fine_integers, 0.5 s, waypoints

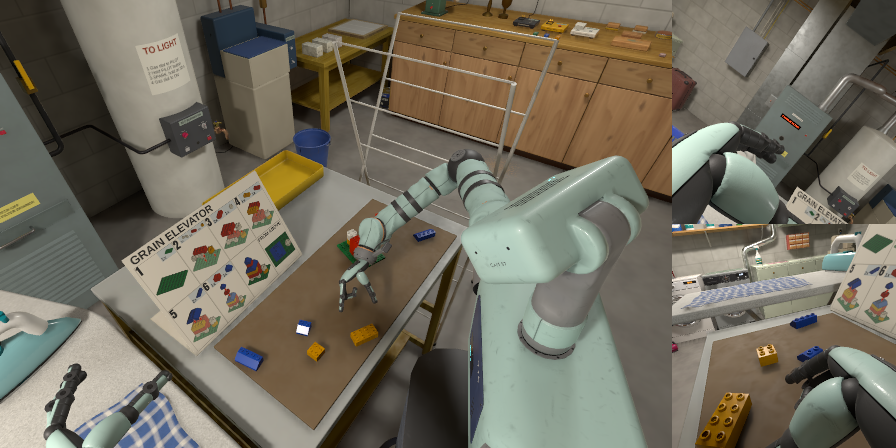R 331 -258 60, -40 67 -63, 87 49 -4, 54, tips 12 -6 104, 13 85 105, 5 36 62. L 508 206 495, 17 -98 -13, -98 -18 3, 81, tips 13 10 103, 18 -89 104, 3 -89 105. Base. Camera 228 335 893, 19 -71 -68, -97 -24 -1
33096,-25773,6009,-11854,-19764,-5230,5428,1237,-592,10411,1255,8549,10499,530,3645,6201,50813,20562,49538,14539,-11862,12442,8060,1271,1027,10333,1784,-8897,10428,342,-8946,10526,0,0,0

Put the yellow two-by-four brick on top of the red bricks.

32042,-22207,4382,-9895,-20724,-4257,5382,1242,-602,10409,1261,8547,10511,529,3646,6211,50805,20595,49515,14518,-11860,12451,8060,1269,1025,10334,1784,-8896,10429,342,-8945,10527,15,0,-1
